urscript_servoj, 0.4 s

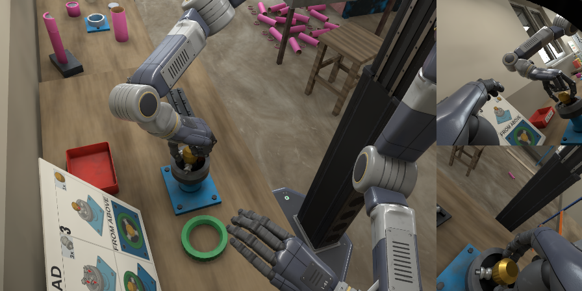R joints -8 58 -64 40 72 -110 -141, 428 -5 136, 0 0 -100, -99 -13 0, 43, tips 15 18 125, 24 76 126, 7 75 125, -10 40 66, -22 39 60. L joints 41 12 17 75 80 -115 -87, 388 282 205, 32 -69 -65, -44 51 -74, 96, tips 15 26 114, 21 -121 115, 4 -121 116, -13 -121 112, -29 -118 92. Torso joints 727. Base. Camera 578 496 761, -26 -61 -75, -94 33 6
servoj([-0.1388, 1.0122, -1.1095, 0.6962, 1.2628, -1.9233, -2.4691]) # right
rq_move(142) # right
set_thumb([0.015, 0.018, 0.125]) # right
set_index([0.024, 0.076, 0.126]) # right
set_middle([0.007, 0.075, 0.125]) # right
set_ring([-0.010, 0.040, 0.066]) # right
set_little([-0.022, 0.039, 0.060]) # right
servoj([0.7090, 0.2159, 0.2899, 1.3155, 1.4037, -2.0090, -1.5216]) # left
rq_move(0) # left
set_thumb([0.015, 0.026, 0.114]) # left
set_index([0.021, -0.121, 0.115]) # left
set_middle([0.004, -0.121, 0.116]) # left
set_ring([-0.013, -0.121, 0.112]) # left
set_little([-0.029, -0.118, 0.092]) # left
set_torso([0.727])
set_base([0.000, 0.000, 0.0000])

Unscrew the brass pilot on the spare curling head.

servoj([0.1469, 0.7998, -0.9609, 1.0212, 1.2594, -1.6873, -1.7515]) # right
set_little([-0.021, 0.039, 0.060]) # right
servoj([0.7104, 0.2158, 0.2900, 1.3102, 1.4015, -2.0096, -1.5273]) # left
set_thumb([0.015, 0.027, 0.114]) # left
set_index([0.022, -0.121, 0.115]) # left
set_torso([0.729])
set_base([0.000, 0.000, 0.0002])
